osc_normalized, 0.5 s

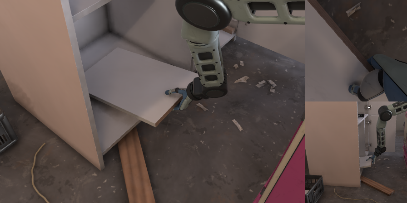R 168 -700 139, 19 -95 -24, -1 24 -97, 12, tips 10 31 103, 18 55 105, 4 56 105, -11 56 102, -22 57 91. Camera 813 -231 1000, -51 -43 -75, -64 76 0

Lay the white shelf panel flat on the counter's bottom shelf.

[0.005, -0.070, -0.300, -0.138, -0.004, 0.002, 1.00, 0.000, 0.000, 0.000, 0.000, 0.000, 0.000, 0.000, 0.000, 0.000, 0.000, 0.000, 0.000, 0.000, 0.000, 0.000]
